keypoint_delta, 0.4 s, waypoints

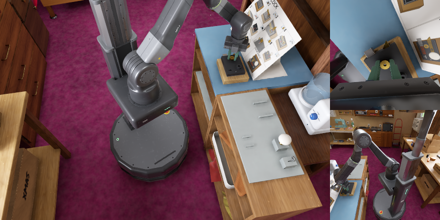R 327 973 927, 0 100 0, 96 0 -29, 23. Base. Camera 1044, -3 85 53, 100 4 0

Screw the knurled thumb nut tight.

R500500500502499527497499474 B500500500
